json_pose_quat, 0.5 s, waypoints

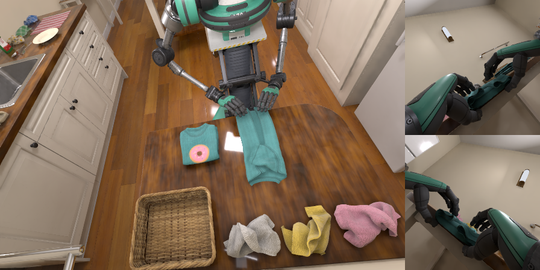R 379 -44 783, 74 47 -49, 41 28 87, 51, tips 15 14 125, 21 80 125, 4 81 125, -12 79 121, -28 82 109. L 373 49 780, 73 -46 -50, -43 26 -87, 47, tips 15 -17 124, 21 -79 125, 4 -79 126, -12 -79 122, -28 -81 109. Base. Camera 990 -120 1556, -56 -13 -82, 7 98 -20
{"right": {"position": [0.379, -0.044, 0.783], "rotation": [0.247, 0.411, 0.759, 0.440], "gripper": 0.051, "thumb": [0.015, 0.014, 0.125], "index": [0.021, 0.080, 0.125], "middle": [0.004, 0.081, 0.125], "ring": [-0.012, 0.079, 0.121], "little": [-0.028, 0.082, 0.109]}, "left": {"position": [0.373, 0.049, 0.780], "rotation": [0.240, -0.422, 0.757, -0.438], "gripper": 0.047, "thumb": [0.015, -0.017, 0.124], "index": [0.021, -0.079, 0.125], "middle": [0.004, -0.079, 0.126], "ring": [-0.012, -0.079, 0.122], "little": [-0.028, -0.081, 0.109]}, "base": [0.000, 0.000, 0.000]}

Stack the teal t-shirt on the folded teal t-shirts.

{"right": {"position": [0.376, -0.045, 0.784], "gripper": 0.034, "thumb": [0.015, 0.022, 0.125], "index": [0.021, 0.070, 0.125], "middle": [0.004, 0.071, 0.125], "ring": [-0.012, 0.071, 0.121], "little": [-0.028, 0.073, 0.109]}, "left": {"position": [0.370, 0.051, 0.782], "rotation": [0.241, -0.423, 0.756, -0.437], "gripper": 0.035, "thumb": [0.015, -0.023, 0.124], "index": [0.021, -0.071, 0.125], "middle": [0.004, -0.071, 0.125], "ring": [-0.012, -0.070, 0.122], "little": [-0.028, -0.073, 0.109]}}
